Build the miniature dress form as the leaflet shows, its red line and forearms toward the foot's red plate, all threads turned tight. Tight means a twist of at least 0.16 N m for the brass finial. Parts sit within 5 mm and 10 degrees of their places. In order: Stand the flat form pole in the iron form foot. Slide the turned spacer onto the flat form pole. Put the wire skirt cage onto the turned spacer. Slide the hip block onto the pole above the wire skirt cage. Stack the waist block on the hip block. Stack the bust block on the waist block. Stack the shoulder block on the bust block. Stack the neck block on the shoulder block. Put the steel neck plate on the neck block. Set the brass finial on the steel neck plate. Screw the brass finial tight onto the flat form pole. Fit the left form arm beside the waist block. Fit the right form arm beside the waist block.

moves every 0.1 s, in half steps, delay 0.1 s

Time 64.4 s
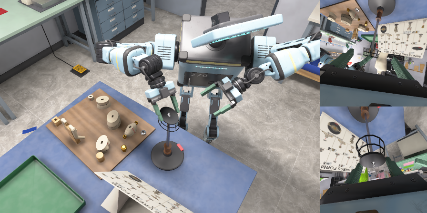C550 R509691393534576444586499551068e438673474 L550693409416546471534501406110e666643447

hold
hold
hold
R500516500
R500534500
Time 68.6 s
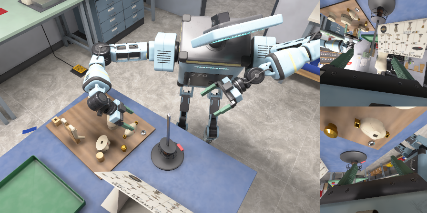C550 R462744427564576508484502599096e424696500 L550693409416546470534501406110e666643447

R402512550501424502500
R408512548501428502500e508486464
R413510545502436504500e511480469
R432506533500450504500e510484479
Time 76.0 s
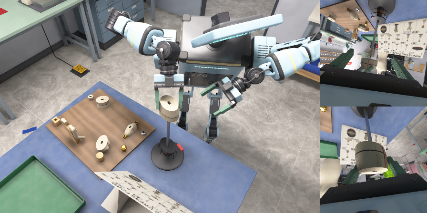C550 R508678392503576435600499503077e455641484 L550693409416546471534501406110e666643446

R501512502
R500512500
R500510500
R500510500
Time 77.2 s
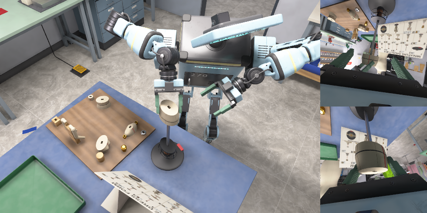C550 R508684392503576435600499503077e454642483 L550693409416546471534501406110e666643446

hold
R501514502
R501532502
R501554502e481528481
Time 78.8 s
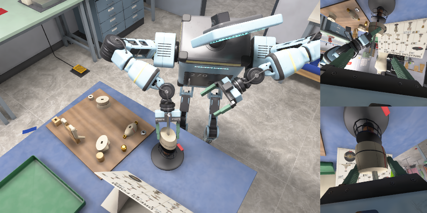C550 R509734393503576435600499504077e448663466 L549693409416546471534501406110e666643447

R499526503500500500515
R498512501
hold
hold
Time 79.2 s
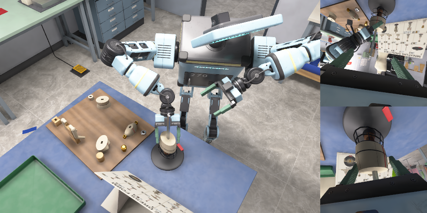C550 R509740393503576435600499503092e448667464 L550693409416546470534501406110e666643447

hold
hold
R498486514
R499470532
R497456551
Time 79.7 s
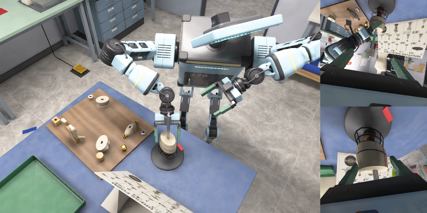C550 R508739395503576435600499503092e447666465 L550693409416546471534501406110e666643447

R489452562501496502484
R462468567501484502500
R437490566501470502500
R427506560502466499500
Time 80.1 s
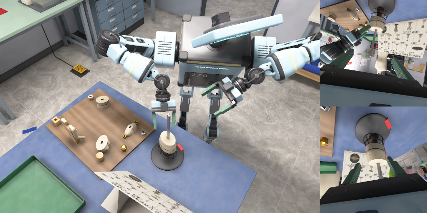C550 R503731408508576435599500512076e440664478 L550693409416546471534501406110e666643447

R429512555502464499500
R434514550503464501500
R435514549503464501500
R438512550503466501500
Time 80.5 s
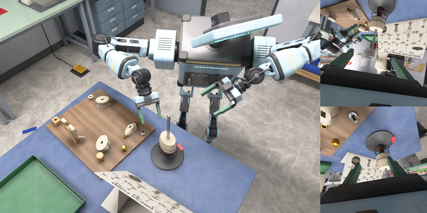C550 R489733420524576439593500537076e424686507 L550693409416546471534501406110e666643447

R434514552501464502500e511648582
R426514556501460502500e525628575
R416516564502456499500e533604564
R409516572502454499500e534578552
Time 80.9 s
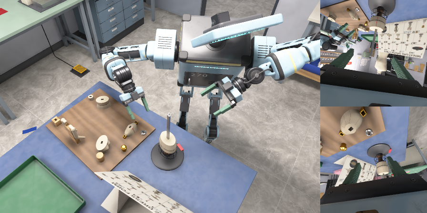C550 R474736431540576448579501561076e426717525 L550693409416546471534501406110e666643446

R402516575503450501500
R398516577501448502500
R396518578501448502500
R396518578503450501500e495480512
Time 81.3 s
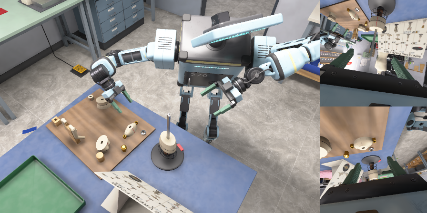C550 R453739447555575465552502585076e432731534 L550693409416546471534501406110e666643446

R395516579504448503500e482444514
R395514576504448503500e477424507
R395512576501448502500e476418497
R406512566501456502500e479424490
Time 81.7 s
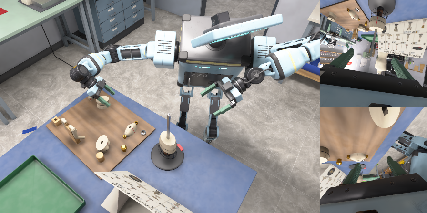C550 R431744464564576488517502599076e430723537 L550693410416546470534501406110e666643447

R421512556504462503500e483434484
R435510545504468503500e485442481
R451506532501476502500e490454480 Le502502499
R467504519501484502500e492464484
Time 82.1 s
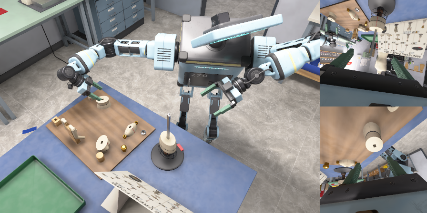C550 R417746475564577503493502600076e427709535 L550693409416546471534501406110e666643447

R484502508
hold
hold
hold
R507522501
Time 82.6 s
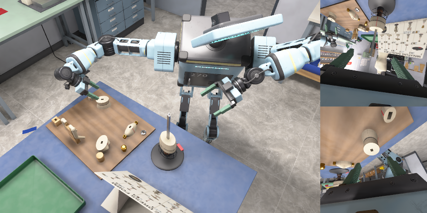C550 R412747478563577508486501599076e426705533 L550693409416546471534501406110e666643446

R514546502500498500500
R515558503
R515560503
R514554502
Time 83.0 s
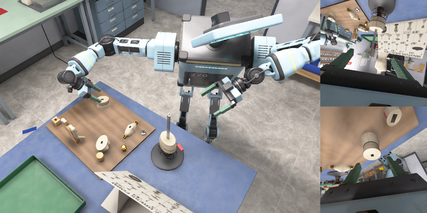C550 R415755478563577509485501599076e426705534 L550693409416546471534501406110e666643446

R512544501
R507524501
R503508501
hold
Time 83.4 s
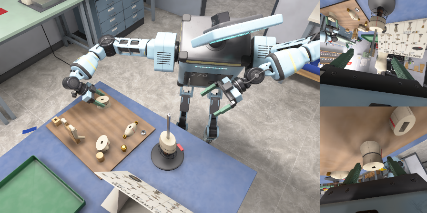C550 R417764478563577509485501599076e426706535 L550693409416546471534501406110e666643446

R500500500500500500460
R500500500500500500460
R500500500500500500460
R500500500500500500460
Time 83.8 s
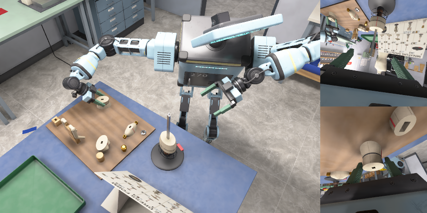C550 R417764478563577509485501599058e426706535 L550693409416546471534501406110e666643446

R500500500500500500490
R500500500500500500490
R500500500500500500490
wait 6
R500480500
R502454499
R506426495500502500500e500492509
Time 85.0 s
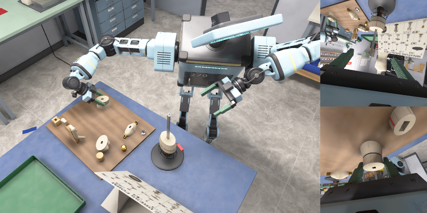C550 R417762478563577509485501599057e426706535 L549693409416546471534501406110e666643446

R518408486500506500500
R539406466502512499500
R560412446502520499500
R573422433500524500500
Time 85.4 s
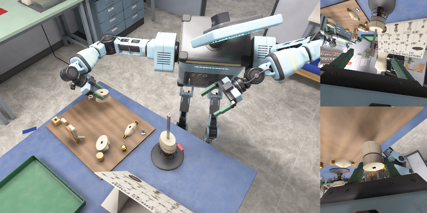C550 R421745475563578505490501600057e427706537 L550693410416546470534501406110e666643447

R578428428499528498500
R580430427499528498500
R580430427499528498500
R579432426499528498500
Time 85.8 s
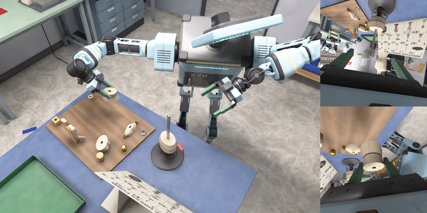C550 R438728460563577493510501600057e426705534 L550693409416546471534501406110e666643447

R580432425499530498500
R579432426499530498500
R579430426499530498500
R579430426499530498500
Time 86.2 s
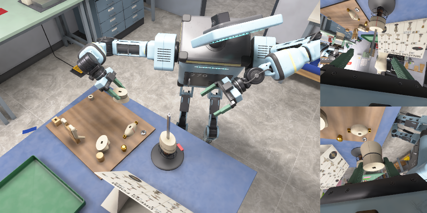C550 R454713444561577479531501595057e424702525 L549693409416546471534501406110e666643447

R579432426498528501500
R577432427498528501500
R577430427499530498500
R577430427499530498500e512452415
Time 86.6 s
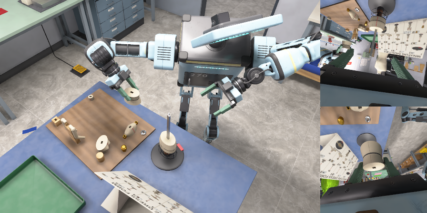C550 R471698429555577467550502587057e423693511 L549693409416546471534501406110e666643447

R577430427500530500500
R577432427499530498500
R576430429497530499500
R576430429497530499500
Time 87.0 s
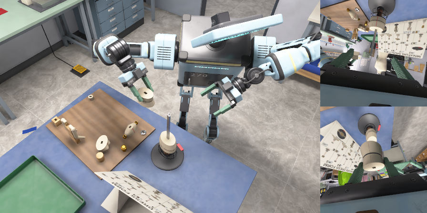C550 R487683413547576456567501574057e428681492 L549693409416546471534501406110e666643446

R576432429500528500500e557434419
R571440432500526500500
R564456440498524501500
R539496462497518499500
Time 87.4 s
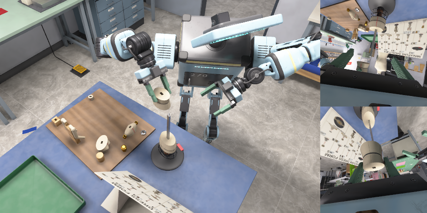C550 R504669398538576447581500559057e440667475 L550693409416546470534501406110e666643447

R518534482
R502544495
R497532499500500500500
R499516503
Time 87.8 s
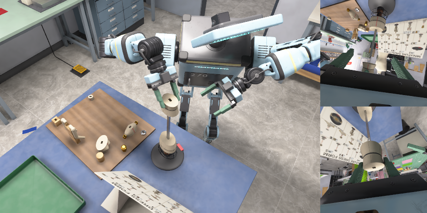C550 R509672392534575444585501552057e443665472 L549693409416546471534501406110e666643447

hold
hold
hold
hold
hold
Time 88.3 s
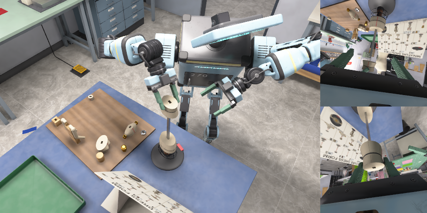C550 R509674393534575444585501552057e442666472 L550693409416546471534501406110e666643447

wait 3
R500502500
R500506500
R500510500
R498512501
R498512501501502497500
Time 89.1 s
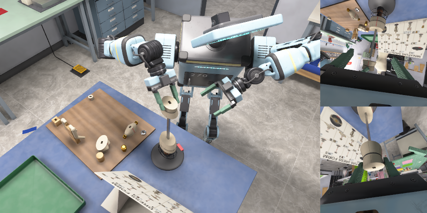C550 R509675393534575444585501552057e442666472 L550693409416546471534501406110e666643447

R498512501e495512498
R500512500500500500500
R500510500
R500510500
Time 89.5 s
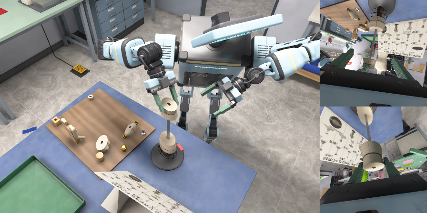C550 R509678393534575444586500551057e441668472 L549693409416546471534501406110e666643446

R500510500
R500512500
R500512500
R500512500
